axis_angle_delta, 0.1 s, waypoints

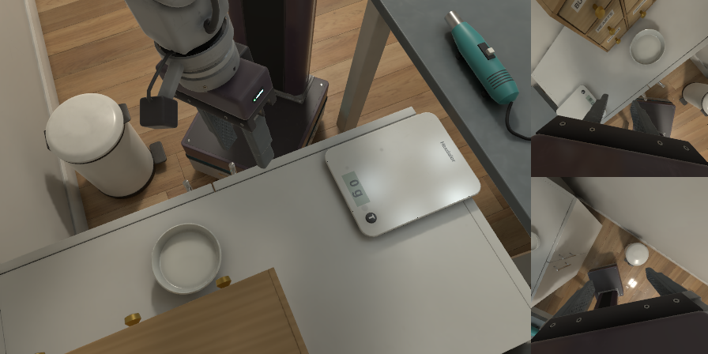R 402 -275 365, 0 0 -100, 0 -100 0, 110. L 455 230 193, 4 20 -98, -17 -96 -21, 49. Camera 645 358 646, -33 -18 -93, -39 92 -4

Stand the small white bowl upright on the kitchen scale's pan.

right position: 0.0 0.1 0.0; rotation: 0.96 -0.29 0.04 0.1
left position: 3.2 -4.2 -1.8; rotation: 0.65 -0.29 -0.71 3.5; gripper: 4.0
